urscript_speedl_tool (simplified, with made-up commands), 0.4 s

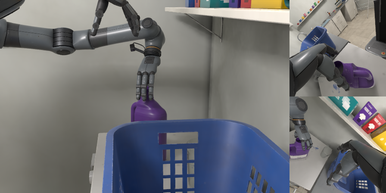R -87 70 979, 0 100 0, 100 0 8, 96, tips 17 -13 122, 29 106 124, 6 107 125, -18 107 121. L -2 310 1206, 0 100 0, 22 0 98, 96, tips 17 16 121, 29 -102 125, 6 -107 125, -18 -106 121. Camera 1428, 0 26 97, 100 1 0

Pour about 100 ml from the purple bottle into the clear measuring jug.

right: speedl(in_tool([-0.001, 0.000, 0.000, 0.00, 0.00, 0.00]), a=5)
right: rq_move(0)
right: set_thumb([0.000, 0.000, 0.000])
right: set_index([0.000, 0.000, 0.000])
right: set_middle([0.000, 0.000, 0.000])
right: set_ring([0.000, 0.000, 0.000])
left: speedl(in_tool([0.015, 0.016, -0.123, 0.05, 0.05, -0.71]), a=5)
left: rq_move(0)
left: set_thumb([-0.001, -0.007, 0.003])
left: set_index([0.000, 0.000, 0.000])
left: set_middle([0.000, 0.000, 0.000])
left: set_ring([0.000, 0.000, 0.000])
